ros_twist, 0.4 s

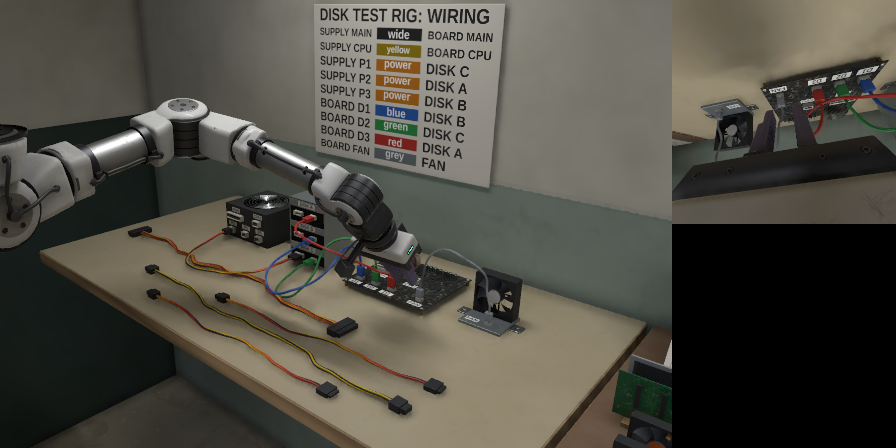R 827 -271 80, 60 3 -80, -7 100 -1, 25. Base. Camera 29 -907 549, 66 67 -34, 71 -70 0

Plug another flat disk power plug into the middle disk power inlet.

twist: {linear: {x: -0.064, y: -0.003, z: 0.099}, angular: {x: 0.00, y: 0.03, z: -0.09}}
gripper: {position: 0.033}
cmd_vel: {linear: {x: 0.000, y: 0.000}, angular: {z: 0.000}}
